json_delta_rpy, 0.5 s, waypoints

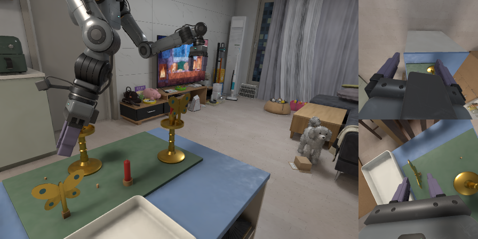R 122 -741 202, -32 -31 -90, -50 86 -12, 46. L 536 -19 332, -2 -17 -98, 61 -78 12, 94. Base. Camera 379 -1208 456, 6 94 -34, 100 -4 5

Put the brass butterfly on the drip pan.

{"right": {"position": {"x": -13.2, "y": -38.8, "z": -35.0}, "rotation": {"roll": 2.1, "pitch": 9.8, "yaw": 15.0}}, "left": {"position": {"x": -0.2, "y": 0.2, "z": -0.2}}}
